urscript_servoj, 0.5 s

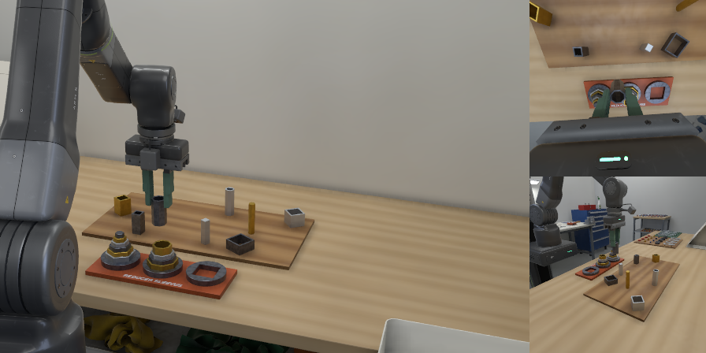R joints -12 38 90 0 52 10, 545 33 926, 0 0 -100, 3 -100 0, 27. Torso joints 461. Base. Camera -599 -496 1476, 90 25 -37, 28 -96 3
servoj([-0.2038, 0.6649, 1.5664, -0.0024, 0.9065, 0.1716])
rq_move(193)
set_torso([0.461])
set_base([0.000, 0.000, 0.0000])

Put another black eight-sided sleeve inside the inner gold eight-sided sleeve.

servoj([-0.1598, 0.5866, 1.7421, 0.0009, 0.8089, 0.1512])
rq_move(216)
set_base([0.000, 0.000, -0.0002])
